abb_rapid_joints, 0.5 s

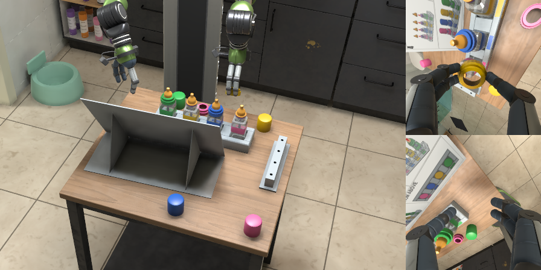R joints -2 1 91 27 -61 135, 522 -160 162, 0 0 -100, -76 -65 -1, 60, tips 0 -39 145, 12 38 147, -12 38 147. L joints -4 1 94 -3 -106 -3, 516 197 172, 48 -2 -88, -87 12 -48, 41, tips 0 29 144, 12 -29 146, -12 -30 146. Torso joints 844. Base. Camera 1981 179 1299, -74 -4 -68, -9 99 4
T_ROB_R: MoveAbsJ [-2.0,0.7,91.3,27.4,-61.2,134.8], vmax, fine, tool0;
T_ROB_R: g_MoveTo 59.7;
T_ROB_R: Set_thumb [0.0,-38.9,145.1];
T_ROB_R: Set_index [11.5,38.0,146.8];
T_ROB_R: Set_middle [-11.5,37.8,146.6];
T_ROB_L: MoveAbsJ [-4.1,1.2,93.6,-2.6,-106.1,-2.6], vmax, fine, tool0;
T_ROB_L: g_MoveTo 41.0;
T_ROB_L: Set_thumb [0.0,28.6,144.3];
T_ROB_L: Set_index [11.5,-29.4,146.2];
T_ROB_L: Set_middle [-11.5,-29.8,146.2];
Set_torso [844.1];
Set_base [0.0,0.0,0.0];

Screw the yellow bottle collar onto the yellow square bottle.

T_ROB_R: g_MoveTo 60.1;
T_ROB_R: Set_thumb [0.0,-39.6,145.2];
T_ROB_R: Set_index [11.5,38.4,146.9];
T_ROB_R: Set_middle [-11.5,37.5,146.6];
T_ROB_L: MoveAbsJ [-0.5,2.0,95.8,25.2,-103.5,34.8], vmax, fine, tool0;
T_ROB_L: g_MoveTo 26.1;
T_ROB_L: Set_thumb [0.0,6.6,137.3];
T_ROB_L: Set_index [11.5,-9.8,140.5];
T_ROB_L: Set_middle [-11.5,-9.2,140.3];
